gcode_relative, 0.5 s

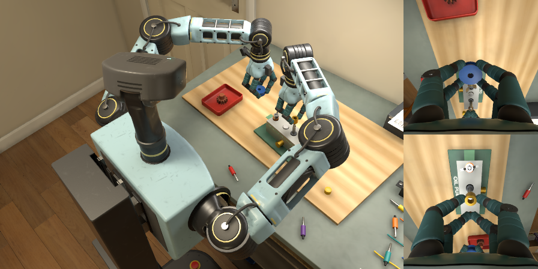R 522 -4 149, -1 -1 -100, -100 9 0, 15, tips 19 -16 131, 19 16 131, -19 6 130, -19 -6 131. L 535 149 149, 1 0 -100, 100 -9 1, 17, tips 19 16 131, 19 -17 130, -19 -18 130, -19 17 131. Base. Camera -168 -531 1033, 37 56 -75, 77 -63 -9

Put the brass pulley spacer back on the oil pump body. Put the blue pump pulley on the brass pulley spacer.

T1 G91 G1 X0.8 Y-0.2 Z-2.2 A0.0 B0.0 C0.0 S0.8
T2 G91 G1 X0.1 Y-0.6 Z0.3 A0.0 B0.0 C0.0 S2.3
